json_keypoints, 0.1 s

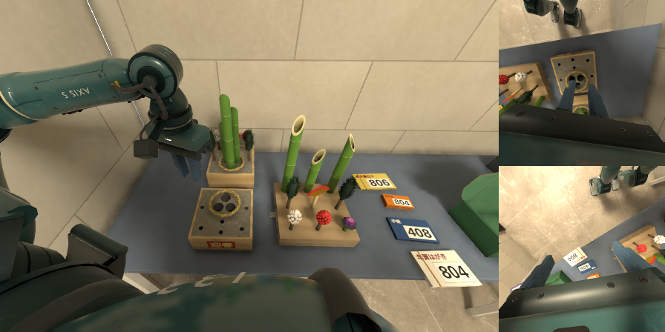R 280 -356 411, 0 0 -100, 0 100 0, 110. L 320 259 345, 0 0 -100, 1 100 0, 24. Base. Head 22 44. Camera 106 31 639, 67 27 -69, 38 -93 0
{"right": {"points": [280.4, -355.8, 530.5, 280.4, -420.8, 410.5, 280.4, -290.8, 410.5]}, "left": {"points": [320.1, 259.9, 464.9, 320.0, 281.4, 344.8, 319.6, 237.2, 345.0]}, "base": [0.0, 0.0, 0.000], "head": [0.386, 0.765]}

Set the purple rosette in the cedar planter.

{"right": {"points": [280.3, -355.6, 530.7, 280.3, -420.6, 410.7, 280.3, -290.6, 410.7]}, "left": {"points": [320.0, 260.1, 464.9, 319.9, 281.6, 344.8, 319.5, 237.3, 345.0]}, "base": [-4.0, -8.2, 0.081]}
